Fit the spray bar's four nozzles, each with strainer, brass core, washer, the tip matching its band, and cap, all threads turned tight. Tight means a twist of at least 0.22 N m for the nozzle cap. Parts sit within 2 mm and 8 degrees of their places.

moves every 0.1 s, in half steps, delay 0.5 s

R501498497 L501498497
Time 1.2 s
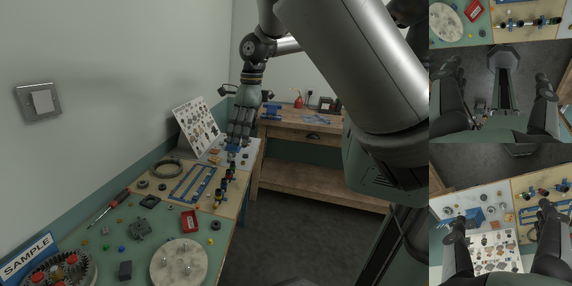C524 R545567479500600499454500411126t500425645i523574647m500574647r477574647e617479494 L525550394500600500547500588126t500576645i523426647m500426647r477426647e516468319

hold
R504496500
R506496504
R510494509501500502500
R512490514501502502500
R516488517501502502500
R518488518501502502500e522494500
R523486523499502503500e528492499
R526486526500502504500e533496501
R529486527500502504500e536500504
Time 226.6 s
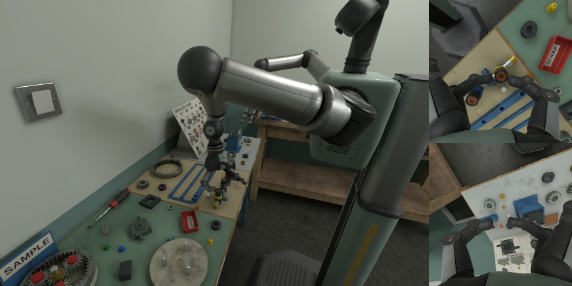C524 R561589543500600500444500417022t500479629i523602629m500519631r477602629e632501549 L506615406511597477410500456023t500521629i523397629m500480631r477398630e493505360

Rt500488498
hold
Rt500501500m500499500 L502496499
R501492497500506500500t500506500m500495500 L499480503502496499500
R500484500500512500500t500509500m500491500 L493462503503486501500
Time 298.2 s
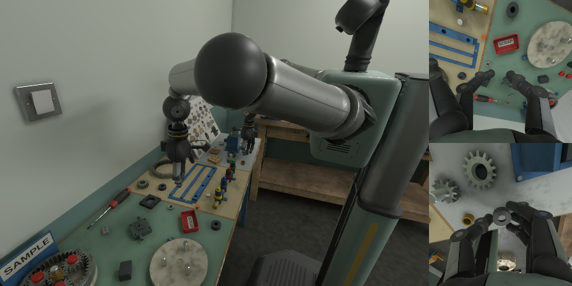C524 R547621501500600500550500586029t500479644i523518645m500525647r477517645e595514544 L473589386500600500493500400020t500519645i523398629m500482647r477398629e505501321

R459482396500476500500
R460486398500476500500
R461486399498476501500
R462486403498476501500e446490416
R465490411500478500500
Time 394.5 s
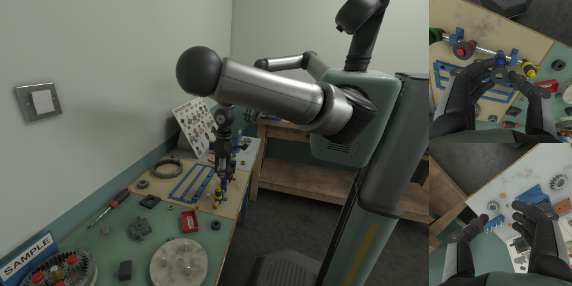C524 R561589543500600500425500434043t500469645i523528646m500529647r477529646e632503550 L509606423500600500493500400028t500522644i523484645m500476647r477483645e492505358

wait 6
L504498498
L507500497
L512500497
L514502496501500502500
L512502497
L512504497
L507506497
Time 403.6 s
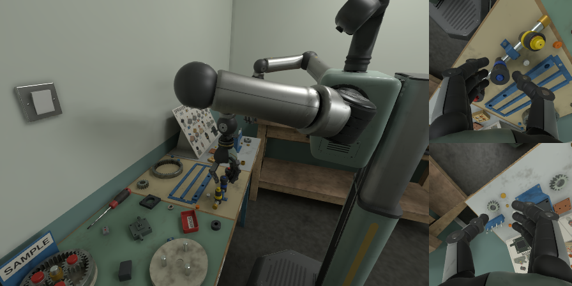C524 R561589543500600500425500434043t500469645i523528646m500529647r477529646e632503550 L512614423500600500410500456043t500531645i523471647m500470647r477471647e490512359

L503498497500394500500t500498500i500502500m500502500r500502500
L501498497500408500500t500495500i500505500m500506500r500505500
L502500499500424500500
L502500499500444500500t500494500i500505500m500506500r500505500
L501498497501464502500t500494500i500505500m500506500r500505500
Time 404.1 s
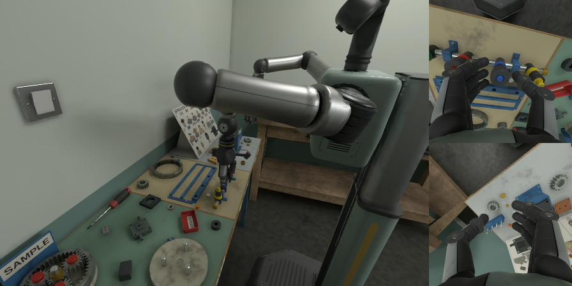C524 R561589543500600500425500434043t500469645i523528646m500529647r477529646e632503550 L512614423499600500490500401043t500531645i523471647m500470647r477471647e490512360

Lt500495500i500505500m500501500r500505500
L503500497500506500500t500497499i500501500m500503499r500501500
L501500497499526498500t500493497i500502499m500506498r500502499e500494506
L501500497500542500500t500489495i500503498m500509497r500504498
L501498497500562500500t500490496
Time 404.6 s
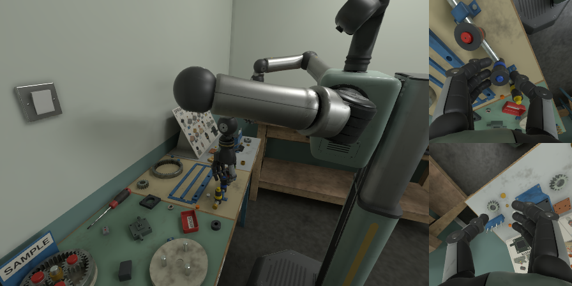C524 R561589543500600500425500434043t500469645i523528646m500529647r477529646e632503550 L512614423500600500558500418033t500526645i523477647m500475647r477476647e490514359

L499498498500580500500t500491497i500504499m500510497r500504499
L499498498500592500500t500496499i500500501m500508498r500500501e502490504
L500498500502600499500t500497500i500499501r500498501
L500498500499604498500e502488506
L500498500499606498500t500495499r500499500
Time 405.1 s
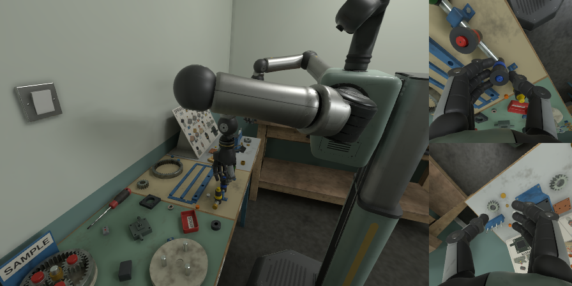C524 R561589543500600500425500434043t500469645i523528646m500529647r477529646e632503550 L513614423500600499540500408028t500522644i523481645m500475647r477481645e490513360

L500498500500604500500t500493498i500501500r500501500e502488506
L500498500502606499500t500494498i500499500m500506499r500501500
L500500500500602500500t500493498i500501500m500507499e502486506
L501498502500602500500t500492498
L501498502499606498500t500491497i500502499m500509498r500501499
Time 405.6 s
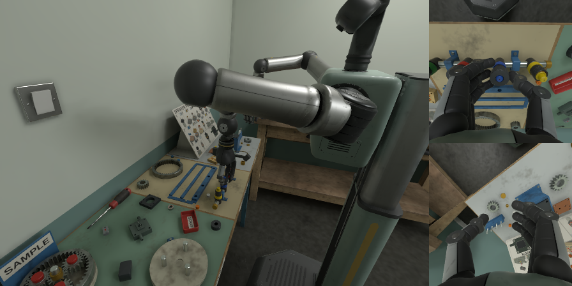C524 R561589543500600500425500434043t500469645i523528646m500529647r477529646e632503550 L512614423500600500453500412029t500523645i523482646m500476647r477482646e491511360

L503500501501606497500t500490496i500502499m500510497r500502499e504490509
L503498501502604499500t500489496i500502499
L504498500500604500500r500502500
L505498502500604500500t500489497i500502500m500512497r500502500e505484511
L504498500499604498500
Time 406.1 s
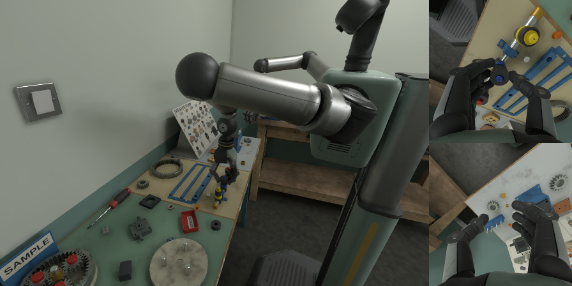C524 R561589543500600500425500434043t500469645i523528646m500529647r477529646e632503550 L512614423500600500400500492029t500522645i523482646m500476647r477482646e491508361

L506498500501606497500
L506498500502604499500e504486509
L506498498500604500500t500492497m500511497
L506498498500604500500t500494498i500499500m500510497r500499500
L505500496499604498500t500495499i500498501r500498501e504488509
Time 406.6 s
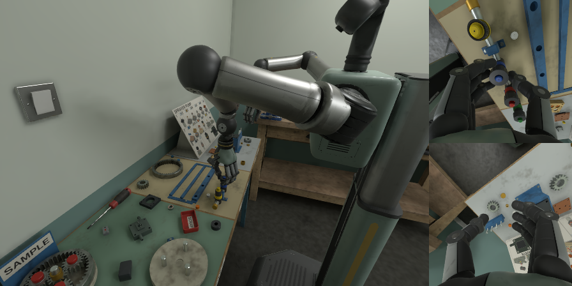C524 R561590543500600500425500434043t500469645i523528646m500529647r477529646e632503550 L511614424500600500438500578028t500521644i523485645m500475647r477485645e492504363

L505500496501606497500t500496499m500509498e501498502
L505498496502604499500t500496499i500498501r500498501e498508496
L505498496502604499500t500497499
L503498497500606500500
L503498497500602500500i500499500r500499500
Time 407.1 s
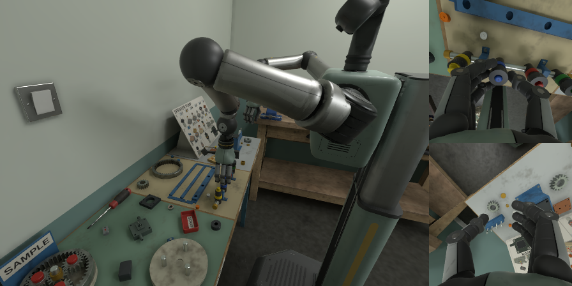C524 R561589543500600500425500434043t500469645i523528646m500529647r477529646e632503550 L512614424500600500530500595028t500521644i523485645m500475648r477485645e493501365

L503500497500588500500t500498499m500508498
L501500497499570498500t500499499i500498500r500498500
L501498497499538498500t500499500m500509498e502492506
L501498497502512499500t500497499i500499500m500510497r500499500
Lt500494499i500501500m500511497r500501500
